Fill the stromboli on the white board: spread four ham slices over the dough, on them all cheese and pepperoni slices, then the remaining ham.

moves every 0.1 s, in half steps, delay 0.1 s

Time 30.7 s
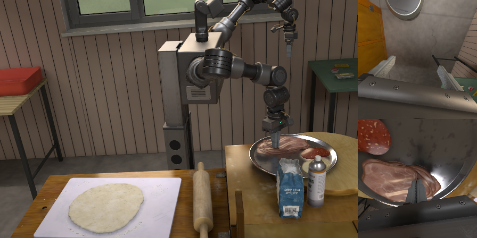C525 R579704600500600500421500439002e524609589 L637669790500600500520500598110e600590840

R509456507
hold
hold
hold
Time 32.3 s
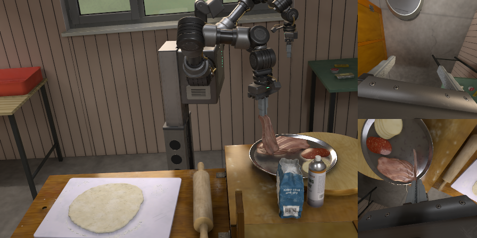C525 R562663590501600500419501441002e503585604 L637669790500600500520500598110e600590840

R346522420499532503500e396508522
R343526428499540503500e396516522
R339530438499546503500e398524521
R336532446499550503500
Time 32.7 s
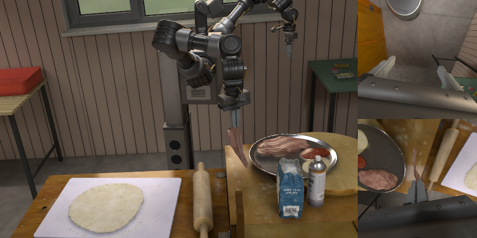C525 R533667575501600501408501460002e482586608 L637669790500600500520500598110e600590840

R332536456499552503500
R332538463499552503500
R331540476499552507500
R331542485500548511500
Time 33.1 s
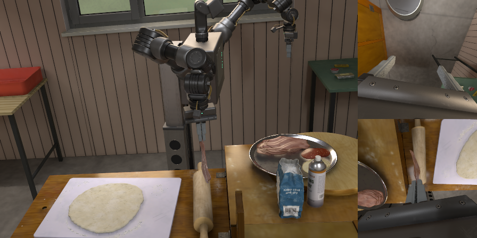C525 R502674567501600501400501492002e463592613 L637669790500600500520500598110e600590840

R332542498503542518500e468498531
R330544505506536524500e485490521
R332544515504528524500e481496521
R333548521500518520500
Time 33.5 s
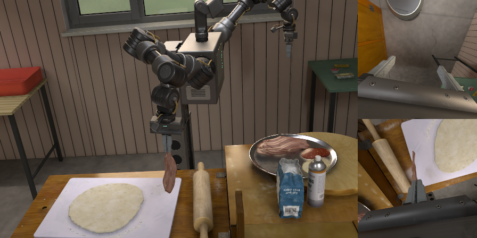C525 R470682567492600505402491519002e455593619 L637669790500600500520500598110e600590840

R332548530497508514500
R337548535495502509500
R356550535496500506500e467506536
R383550530e488498518
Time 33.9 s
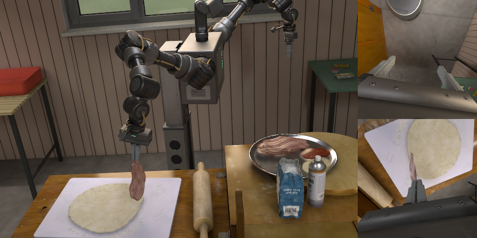C525 R439692573485599504404485525002e446597625 L637669790500600500520500598110e600590840

R397552524e490508507
R401564523
R399582523500500500500
R400592525499500494500
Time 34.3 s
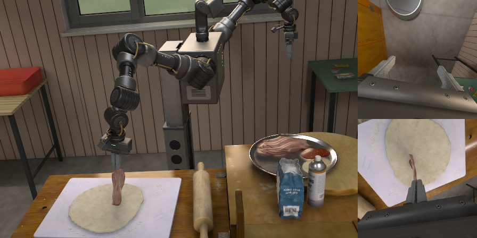C525 R419703578484599504404484525002e442600628 L638669790500600500520500598110e600590840

R400594525498500490500
R404588524496500486500
R404584524494500485500
R405576523494500485500
